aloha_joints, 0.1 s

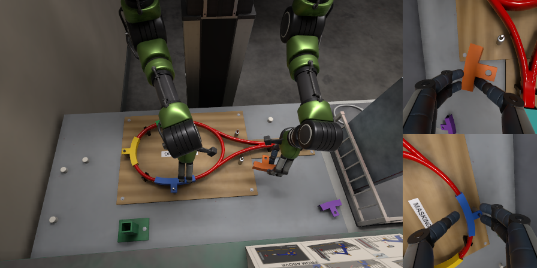R joints -15 -9 100 11 -111 27, 395 -134 117, 30 -4 -95, 94 -17 30, 34, tips 0 -26 145, 12 25 146, -12 25 147. L joints -6 -9 98 8 -112 -7, 395 146 111, 26 -24 -93, -94 14 -30, 17, tips 0 15 145, 12 -19 147, -12 -18 146. Torso joints 845. Base. Camera 630 -123 825, -46 5 -89, 7 100 2
[-0.099, -0.150, 1.710, 0.141, -1.962, -0.120, 0.13, 0.000, 0.015, 0.145, 0.012, -0.019, 0.147, -0.012, -0.018, 0.146, -0.259, -0.149, 1.740, 0.187, -1.940, 0.466, 0.27, 0.000, -0.026, 0.145, 0.012, 0.025, 0.146, -0.012, 0.025, 0.147, 0.845, 0.000, 0.000, 0.000]

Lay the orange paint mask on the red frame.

[-0.233, -0.290, 1.816, 0.180, -1.921, -0.039, 0.01, 0.000, 0.008, 0.143, 0.012, -0.012, 0.145, -0.012, -0.013, 0.145, -0.259, -0.148, 1.739, 0.187, -1.940, 0.466, 0.27, 0.000, -0.026, 0.145, 0.012, 0.025, 0.146, -0.012, 0.025, 0.147, 0.845, 0.000, 0.000, 0.000]
